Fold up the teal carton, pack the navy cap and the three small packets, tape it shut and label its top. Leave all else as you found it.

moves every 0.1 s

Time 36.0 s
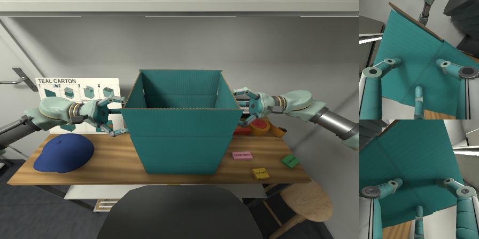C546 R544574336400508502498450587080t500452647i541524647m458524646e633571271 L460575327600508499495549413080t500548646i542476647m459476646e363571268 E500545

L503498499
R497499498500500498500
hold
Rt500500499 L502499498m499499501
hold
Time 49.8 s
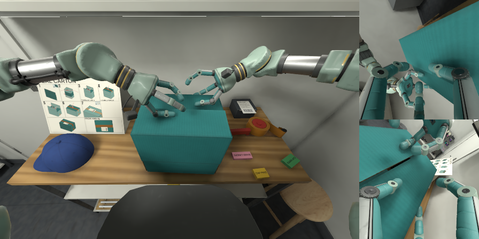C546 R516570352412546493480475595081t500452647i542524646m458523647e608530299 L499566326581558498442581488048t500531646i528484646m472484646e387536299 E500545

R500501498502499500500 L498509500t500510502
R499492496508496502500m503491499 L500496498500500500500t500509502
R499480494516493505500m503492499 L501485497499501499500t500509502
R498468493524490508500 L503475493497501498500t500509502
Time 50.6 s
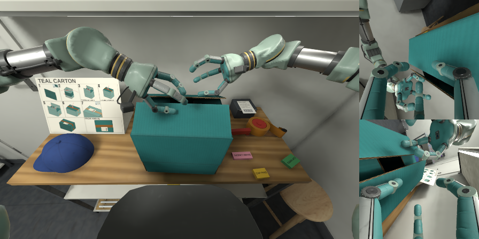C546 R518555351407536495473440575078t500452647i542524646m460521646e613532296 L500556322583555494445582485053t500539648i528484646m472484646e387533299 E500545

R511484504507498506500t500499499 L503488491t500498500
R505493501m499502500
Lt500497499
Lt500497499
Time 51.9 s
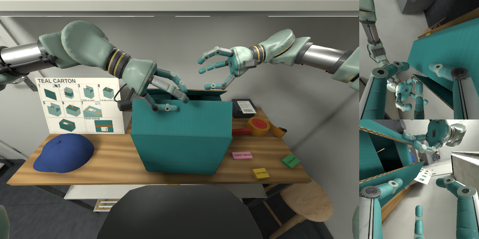C546 R523551354405532495475435572080t500452647i542524646m459523647e614534295 L501553320584554493445582485049t500532647i528484646m472484646e387532298 E500545

R530486506518494503500t500499500m499501500 L496486487t500501500
R527493499526492504500t500499500i500501500 L494483484499500500500
R523499493531491504500t500499500i501501500 L492483484498500501500
R519502490534491504500m499501500 L490484487497499503500
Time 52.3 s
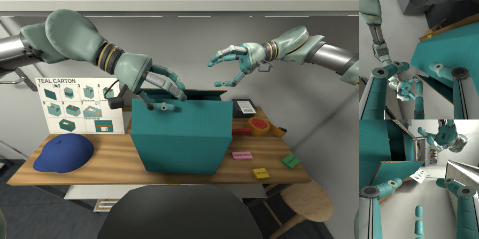C546 R532548354405530496472417549082t500451647i542524646m458524647e617536293 L499549316584555493445582484049t500533647i528484646m472484646e385530296 E500545

R518504488535490503500t500499500m499501500 L488486491497497505500
R517505488536490503500 L487490497496496508500
R517505488536490503500t500499500i501501500m499501500 L486493501495495510500i501499500
R516506488536490503500 L486495504495495512500
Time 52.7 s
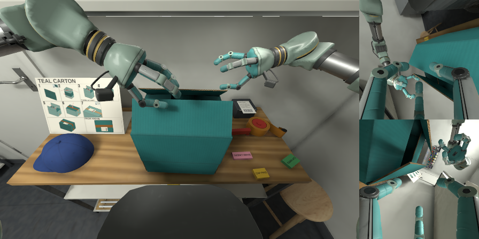C546 R538550351404528497472405511084t500450647i543525646m457525647e622541289 L494546315579561493439576478050t500533647i529484646m472484646e384526293 E500545

R515506488536489503500t500499500m499501500 L485495505495495512500
R514507488536489502500t500499500 L485495505495495512500
R513508488536489501500t500499500i501500500m499500500 L485495505495494512500t500501500m499499500
R512509488536490501500t500499500m499500500 L485496505495494512500
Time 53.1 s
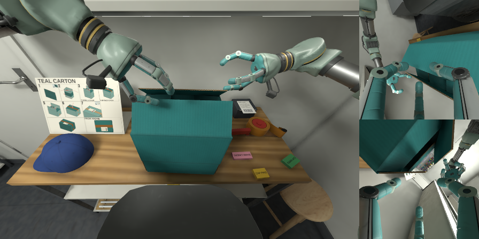C546 R542553348404528497474408470085t500449646i544525646m456525647e626546285 L490545317571571494431566470051t500534647i529483646m471483646e385520292 E500545

R511509489536490500500t500499500i501501500e507508492 L485495505495493512500
R510511489536490500500m499501500 L485495504496494512500
R509511489536489499500t500499500i501501500m499501500 L485495505496493512500i501500500
R508513489536489498500 L485495505496493512500
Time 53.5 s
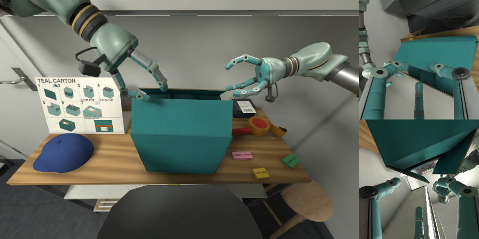C546 R545556345405530497479427435087t500448646i545526646m456526647e628548282 L485544319561579495426555462052t500534647i529483646m471483646e388514291 E500545

R507514489536490498500t500499500i501500500m499501500 L485495505496493512500
R506514489536490497500 L485496505496493512500
R506515489536490497500t500499500i501500500m499500500 L485496505497493513500
R505515489536490497500m499500500 L485496505497493512500
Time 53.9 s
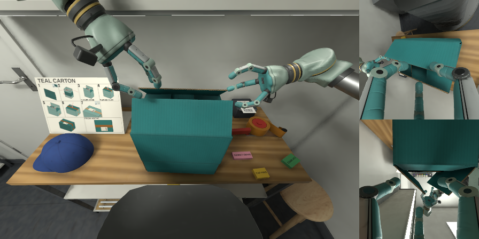C546 R548561342406534499486458410089t500447646i545526646m455526647e631551278 L480543321551586496422544455052t500534647i530483646m471483646e390509289 E500545

R505515489536490497500t500499500i501501500 L485496505497493512500
R505515489536490496500 L485496505497492512500
R505515490536490496500t500499500i501501500m499501500 L485496505498492512500t500501500i501499500m499500500
R504516489536490496500 L485496505498492512500
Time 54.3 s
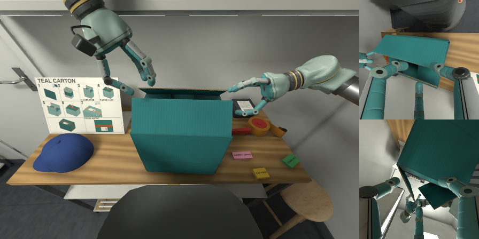C546 R550566339407537503495496400090t500447646i546527646m454527647e633554274 L475542324539592497422532447053t500535647i530483646m470483646e393504288 E500545

R504515489536490497500t500499500i501501500m499501500 L485496505498492512500
R505515489536490496500e508505485 L485495505498492512500
R505514489536490496500t500499500i501501500m499501500 L485496505499492512500m499499500
R505514489536490495500t500499500 L486496504499492512500
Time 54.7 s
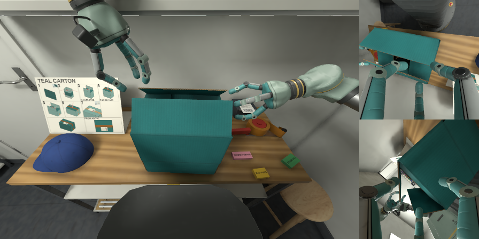C546 R551572336408539508506534406092t500446647i547527646m453527647e636557269 L471541326527596498423521440054t500535647i531482646m469483647e397499287 E500545

R505513489536490495500t500499500i502500500m498501500 L485496504499492512500
R505512489536490494500t500499500 L485496504499492512500
R505511489535490494500t500498500i502501500 L485496505499492512500t500501500
R505510488535490493500m499500500 L485496505500492511500
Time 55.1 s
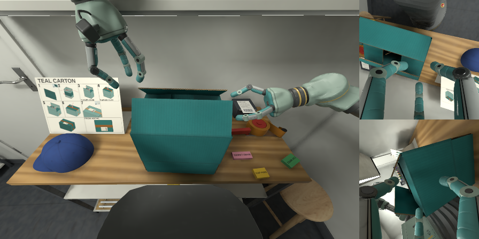C546 R553576333410541514519566427096t500444647i548528646m452528647e638558263 L466541328515599499426511433055t500536647i531482646m469482647e401495286 E500545

R505510488535490493500m499500500 L486496505500493511500
R505510488535490492500t500499500 L487497504500493509500
R505509488535489492500t500499500i501501500m498501500 L489497503500494508500
R505509489534490492500t500499500 L491498502500495507500
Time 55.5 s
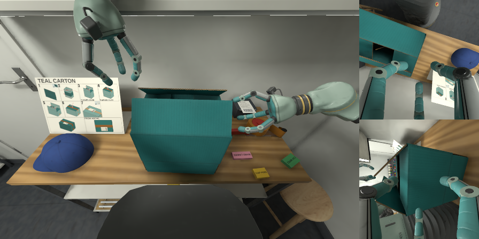C546 R555579330412542519530584455097t500443647i549528646m451528647e640559257 L462540329506600500430504428055t500536647i531482646m469482647e404492285 E500545

R505507490531491493500 L493498501500496506500
R504506491525493495500 L495498501
R502504493518495496500 L496498500
hold
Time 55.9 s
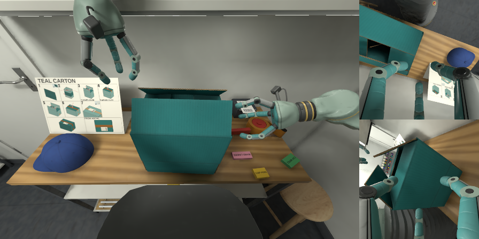C546 R556582328413542525539591486099t500443647i550529646m450529647e642559252 L461540330501600500433500426055t500536647i531482646m469482647e406490285 E500545

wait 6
L498499498
R498498499
hold
hold
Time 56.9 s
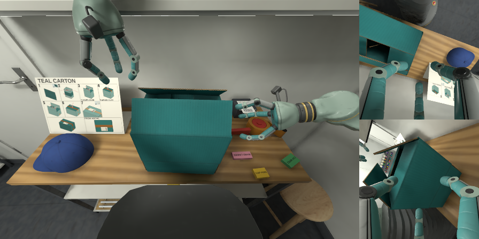C546 R556582327413542525540591488099t500443647i550529646m450529647e642559251 L460540330501600500433500426055t500536647i531482646m469482647e406490285 E500545

hold
hold
B500497499
B500491497
B499482493
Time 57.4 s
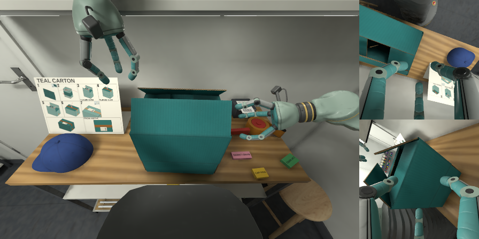C546 R556582327413542525540591488099t500443647i550529646m450529647e644559251 L460540330501600500433501426055t500536647i531482646m469482647e408490285 E500545

L503499499500500501500 B499472489
L505498498 B498463486
B498456484
B498450481
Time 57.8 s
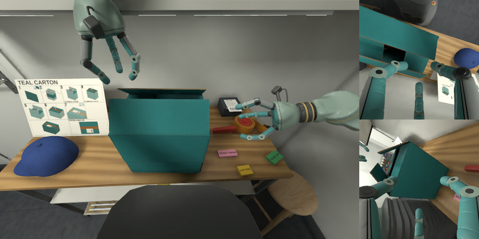C546 R557582327413542525540591488099t500443647i550529646m450529647e643559251 L461540330500600500433500426055t500536647i531482646m469482647e408490285 E500545

B497445479
B497441478
B497439477
B496437475
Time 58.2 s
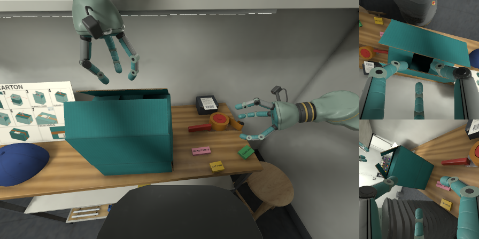C546 R556582327413542525540591488099t500443647i550529646m450529647e642559251 L460540330500600500433500426055t500536647i531482646m469482647e407490284 E500545

B496436475
B496436476
B497438476
B497442477
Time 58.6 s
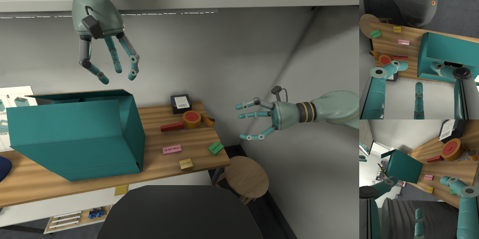C546 R556582327413542525540591488099t500443647i550529646m450529647e645559249 L460540330500600500433500426055t500536647i531482646m469482647e410490285 E500545

B497447480
B497452482
B498459484
B499466487
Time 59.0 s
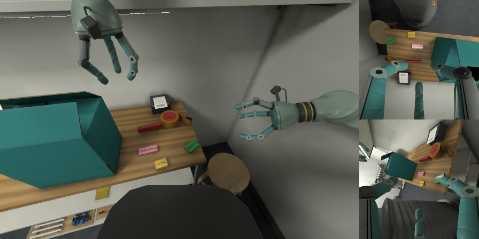C546 R555582327413542525540591488099t500443647i550529646m450529647e641559251 L459540330500600500433500426055t500536647i531482646m469482647e405490284 E500545

B499475491
B499483494
hold
hold
